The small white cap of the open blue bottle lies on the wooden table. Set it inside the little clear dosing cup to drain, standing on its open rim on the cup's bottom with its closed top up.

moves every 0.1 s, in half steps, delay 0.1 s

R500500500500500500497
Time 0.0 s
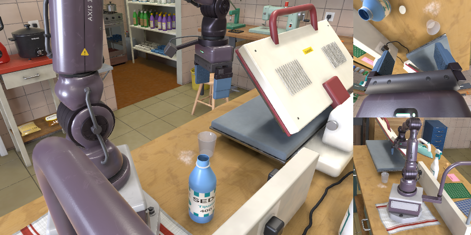C529 R519564398500600500467500595094e465482357

R499510509500506496500
R500528522498514490497
R500540530496522484500
R501544534496526480497
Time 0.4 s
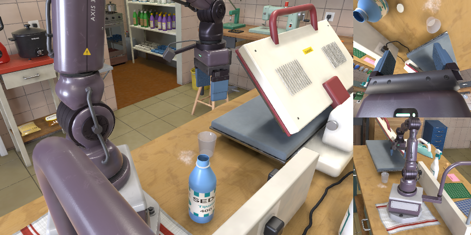C529 R519569402506600498477503597088e467482360

R503542533495528478500
R500542532495530478497
R500542532497530477500
R500540532497530477497
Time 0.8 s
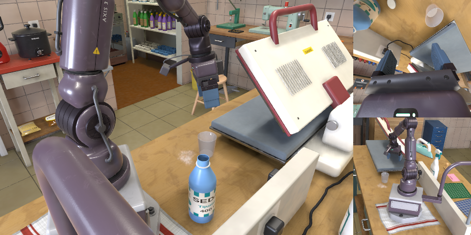C529 R519577408520598493496509600082e470483365

R500540532497530477500
R500540532495530478500
R500542530495530478500
R500540532497528477500
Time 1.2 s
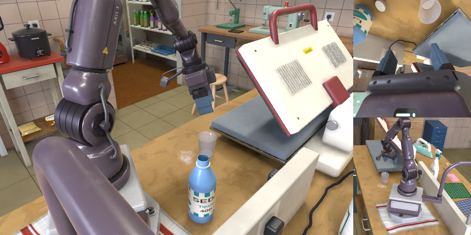C529 R519585415533593484519511598079e473487376

R500540530497528477500
R500540530497530477500
R500542530497530477500
R501542528497528477500
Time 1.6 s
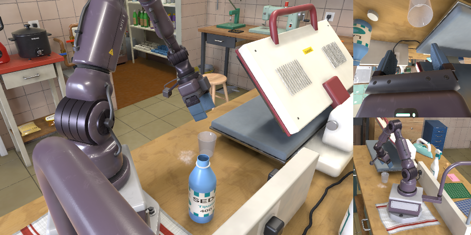C529 R519594422543586473541508591079e473494391

R503544523495528478500e505550559
R502548516495528478500e517554551
R506544508497526482500e517548541
R506532500498520486500e511536528
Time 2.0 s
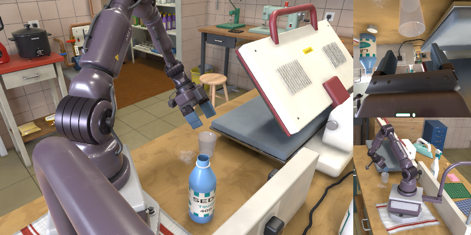C529 R519604426550577460559503580079e473505403

R505520496499512492500e506520515
R502508499500504496500e502508506
hold
R500500500
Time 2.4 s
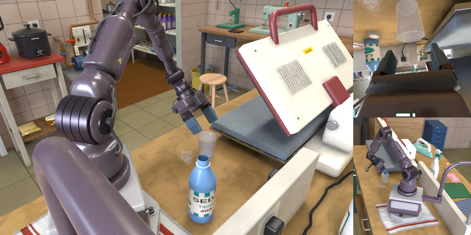C529 R520608426551574456565500576079e475511408

hold
hold
R502502499500500500497
R505520496
R508540493501500502497
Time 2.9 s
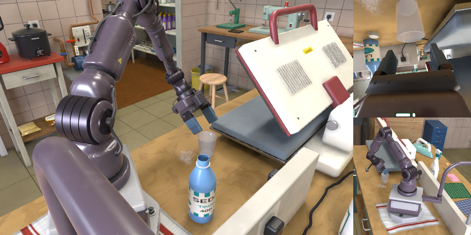C529 R521608425551574456565500576076e475511408

R511550491
R511548491
R508538494
R506524498500500500500
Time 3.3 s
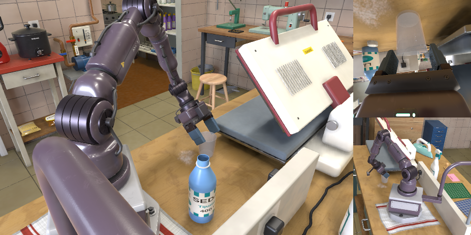C529 R523618424550575456565500576074e477517411

R504512498
hold
hold
R500498500500500500497
hold
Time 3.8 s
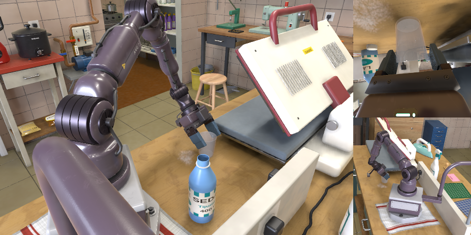C529 R523621423550574456565500576074e478520413

hold
R498500501500500500497
hold
R500500500500500500497
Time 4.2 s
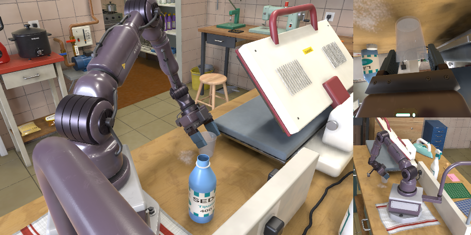C529 R523620423550574456565500576068e478519413

hold
R500500500500500500497
hold
R500500500500500500497
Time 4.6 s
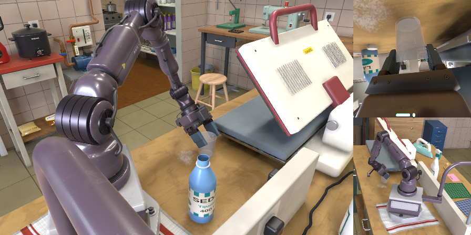C529 R523620423550574456565500576062e478519413

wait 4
R503496497507502508500
R507490495517504519500
R507490495523504525500
R501494497524504527500
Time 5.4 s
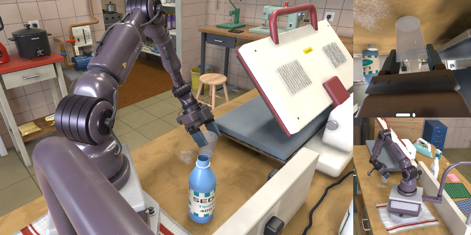C529 R524619423545580460566500575062e481516410

R494498502525504529500
R489500509527504528500
R484502513527504528500
R478504515527506528500
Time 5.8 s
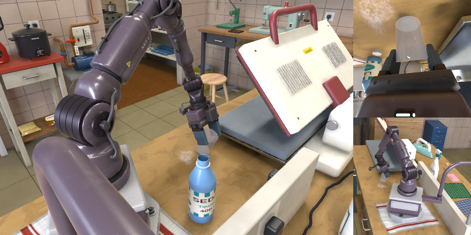C529 R523619423526593475569500573062e489510400

R475506519527506528500
R473508520528504527500
R472510520528504527500
R468510522528504527500
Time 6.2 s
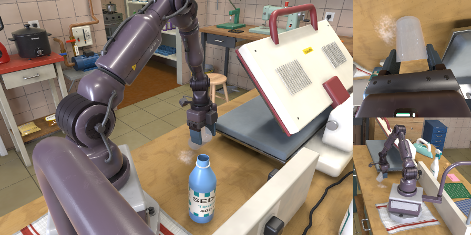C529 R517620427503600497571500570062e500509390

R468510522528504527500
R470512521528504527500
R470514521528504527500
R471514518528504527500
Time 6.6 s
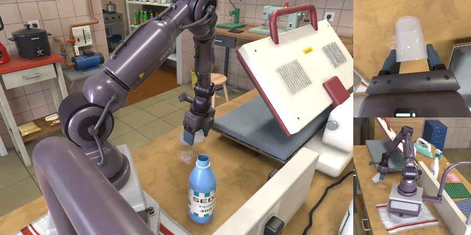C529 R511622432486598515573500568062e508513383

R474514515528506525500e563558437
R479516513528506525500e563568433
R484520509530504526500e557580429
R487522505530504525500e550588427
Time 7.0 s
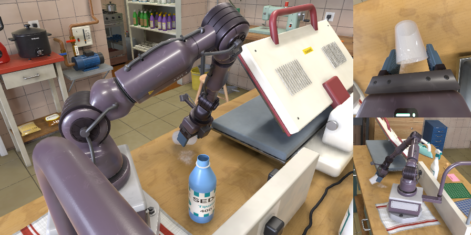C529 R506625435469588536576500565061e521524370

R493520503525504520500
R498516501519504514500
R502510499509502507500
hold
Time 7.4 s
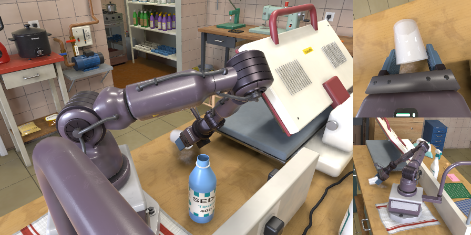C529 R504630436458575552578500563061e529541357

hold
hold
R499500498500500500521
hold
hold
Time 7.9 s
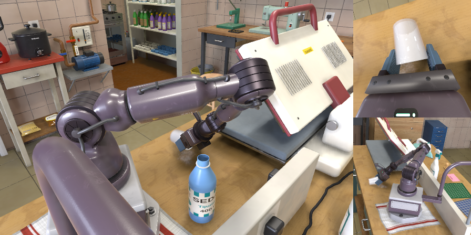C529 R504630436458573553578500563072e530543356

hold
hold
hold
R499486498490502496500
R502474495478504489500
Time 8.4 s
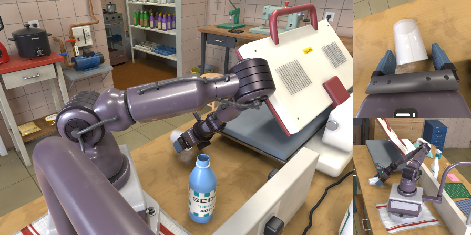C529 R504629436459575551578501562082e529540357

R504468488472504485500
R504468477469506482500
R505476465469506482500
R506484456469506482500
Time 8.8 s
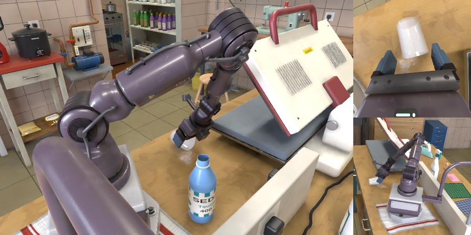C529 R505623432469588537580504559082e522524366

R506494452467506483500
R506498452466506481500
R505502450466506481500
R505502450469506482500
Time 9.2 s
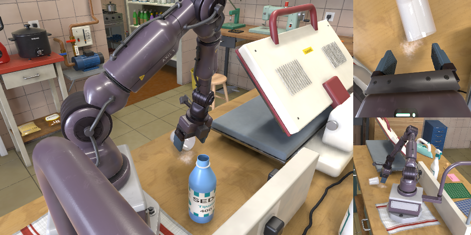C529 R506622420484598513584507553082e507508379

R507502449469508482500
R507500449467508483500
R505500450467506483500
R505500450469506482500e456496540
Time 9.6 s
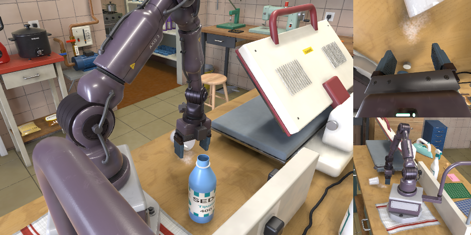C529 R508622411495600494588508548082e498505386

R507500449468506481500e459502538
R507500449466506481462
R505500450467506483500
R505498450469506482500
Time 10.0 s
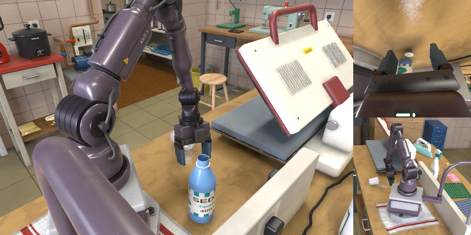C529 R509622400507595470591506542065e489505395

R505498450469506482500
R505500450467506483500
R504504451467508483500
R503506455469508482500
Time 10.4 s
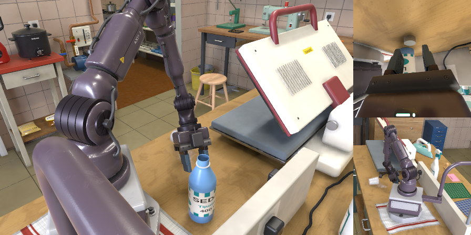C529 R510622389517584448593504536044e482509403

R504508468474504485500
R504510483482502488500
R501508493491502493500
hold
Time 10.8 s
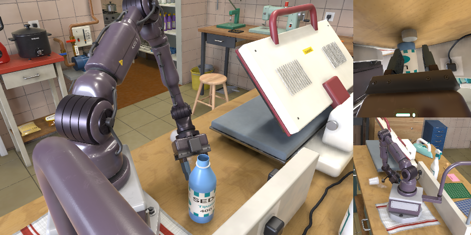C529 R511624384523572435594500533044e478516411

hold
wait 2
R498516501501500502497
R498532501
R500534500
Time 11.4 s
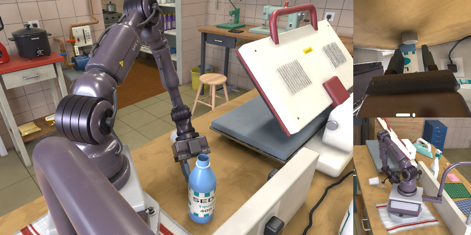C529 R511626384522572435595500533041e478518412

R500524500
R500512500
R500504500
hold
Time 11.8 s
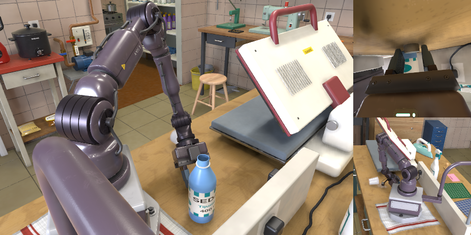C529 R511631384522572434595500533041e479523414

R500500500500500500497
hold
R500500500500500500497
hold
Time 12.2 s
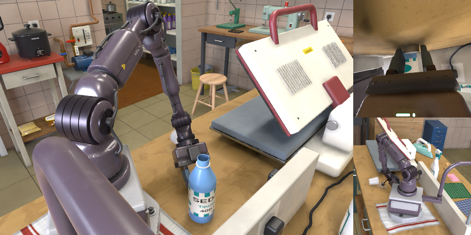C529 R511631384522572434595500533035e479523414

R500500500500500500497
hold
R500500500500500500497
hold
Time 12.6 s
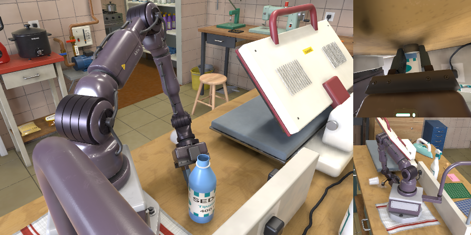C529 R511631384522572435595500533032e479523414

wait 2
R500488504509498505500
R502476510520494511500
R504476520527492517500
R503484529530492520500
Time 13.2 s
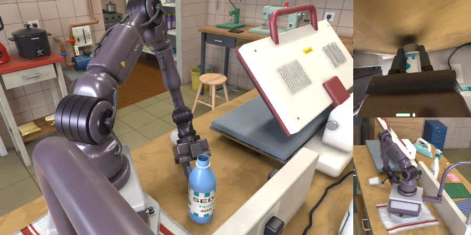C529 R511627385520579442594502535031e480518411

R504492535533494521500
R504498537534492520500
R505500539534492519500
R505502539532492519500
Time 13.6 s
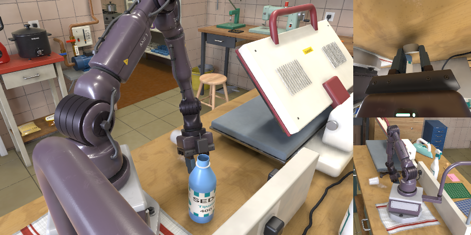C529 R512626393510593464591507542031e488509400

R505504539533492521500
R505504539534492520500e563498433
R505502539534492519500e564504430
R505502539532492519500e563512431
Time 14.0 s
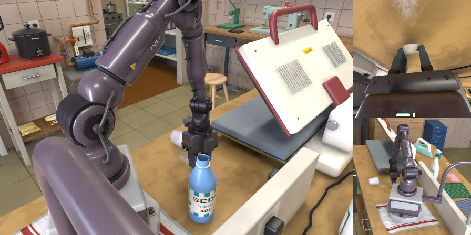C529 R513627401497599488587509549031e499507388

R504502537533492521500e560520430
R503502538533492521500e559528428
R503500540534494520500
R505500539534494520500
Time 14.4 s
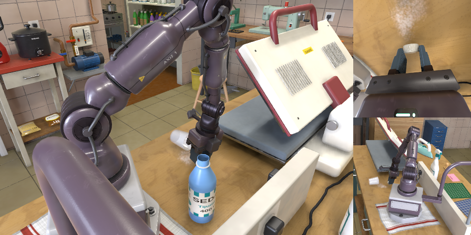C529 R514627409482598511582509556031e512511373

R504500537532492519500
R503500538532492519500
R501500539534492520500
R500502537534492520500
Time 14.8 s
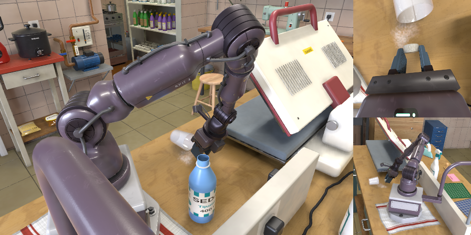C529 R514627418467589532578506563031e523522359

R497504536532492519500
R495506535532492519500
R492508527526494515500
R490508517518496512500
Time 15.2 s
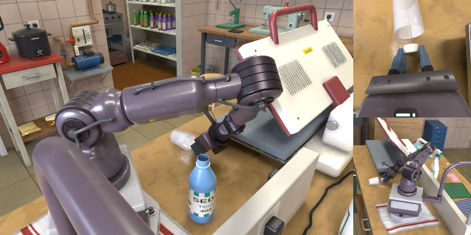C529 R514628426452572550573501569031e530543346

R494504507511498506500
hold
R500500500
hold
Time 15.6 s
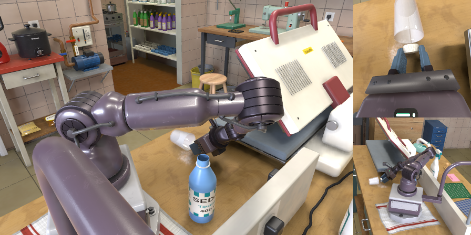C529 R513628427449568553572500569031e530547344

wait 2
R490504508
R481508517
R476508521498500501500
R481504521
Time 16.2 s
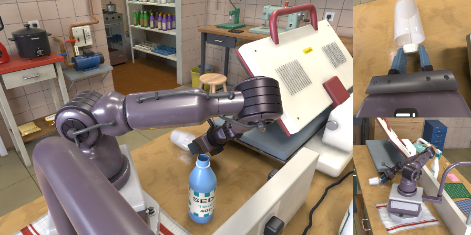C529 R511629428449568553572500569031e531547346

R487502516
R491502510499500498505
hold
hold
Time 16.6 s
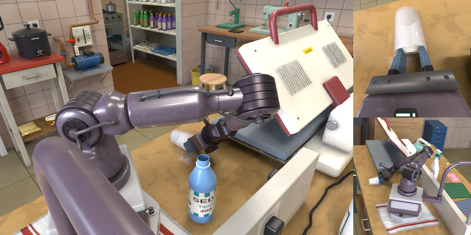C529 R508630432450569552572500569035e531547350

hold
hold
R500488500493500492500e495470515
R501476502482500483500e485432538
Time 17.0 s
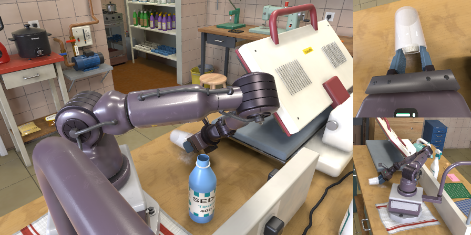C529 R507630432450569552572500569035e530545351

R503472501476498478500
R506474498474496474500
R513474495473498472500
R518476491472498473500
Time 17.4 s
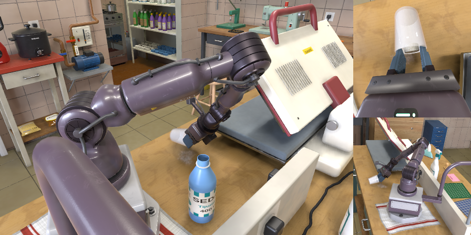C529 R508624432463585538571500570035e523525364

R523478488472498473500
R524480486473498472500
R525482483473498472500
R527484482473498472500
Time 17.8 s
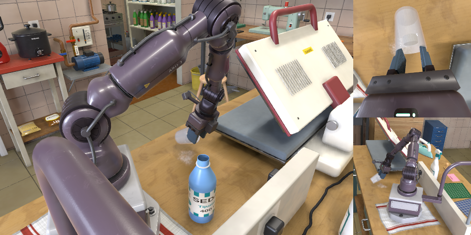C529 R513620429481596519570500571035e511512377

R529486482473498472500
R527486482473498472500e453478543
R525488483473498470500
R526488485473496470500
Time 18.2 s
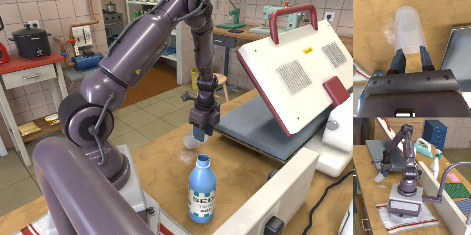C529 R519617425502600499569500572035e500507386

R523490486473496472500
R519492488473498472500
R514494492475498471500
R511498495474498469500
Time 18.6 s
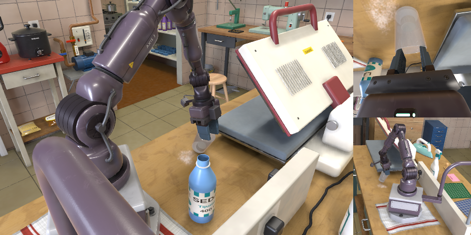C529 R523615422520596482568500574035e493506393

R504502498474498469500
R497504503475498471500
R494508507480498478500
R493510505484498483500
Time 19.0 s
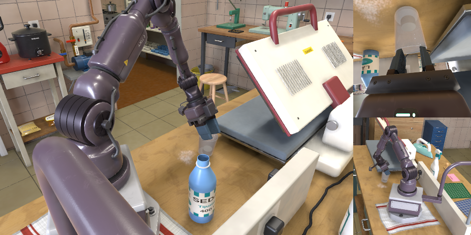C529 R524615422541585466566498575035e484511404

R495506504e493516514
R498502501497500497500
hold
hold
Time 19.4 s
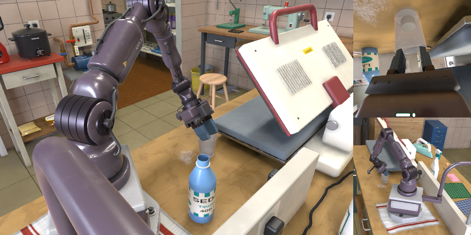C529 R524616423548578460566499575035e481514408

R500502500500500500490
hold
hold
hold
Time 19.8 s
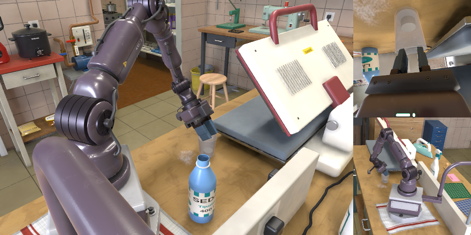C529 R524616423548578460566499575025e481514408

R500496500
R498482501
R498466501
R496452502
R495446504501500502540
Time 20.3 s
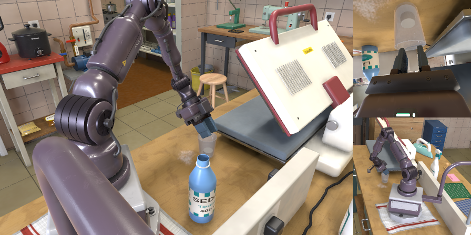C529 R523612423548578460566499575025e480512406

R490442508501500502540
R489442509500500500540
R489444509499500498528
R489450509
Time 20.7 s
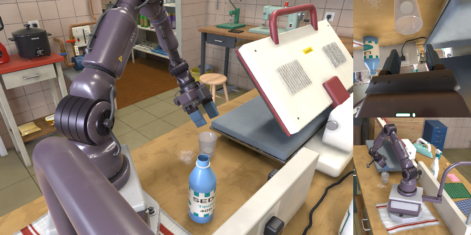C529 R522600425547579460565499576067e478504401

R492470507
hold
hold
hold
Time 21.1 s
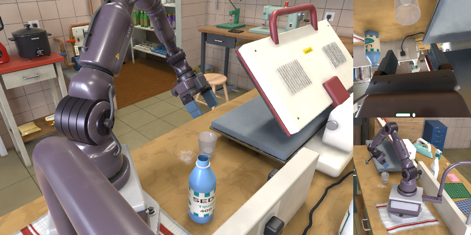C529 R520594426548578460565498576077e476501398

hold
hold
hold
hold
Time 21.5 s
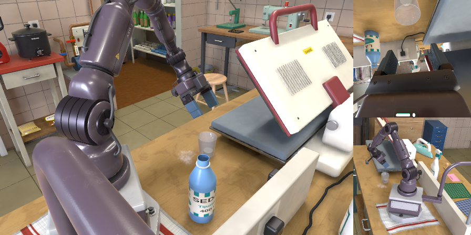C529 R520594426548578460566498576077e476501398

hold
hold
